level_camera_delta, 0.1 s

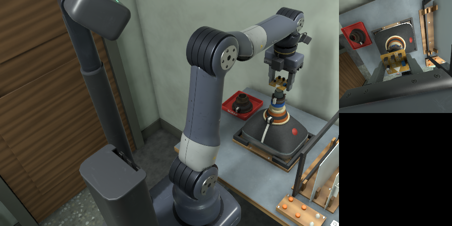R 286 674 863, -1 100 0, 69 1 -72, 55. Camera 960, -9 66 75, 99 13 0

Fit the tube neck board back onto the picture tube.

R499512500500500500488
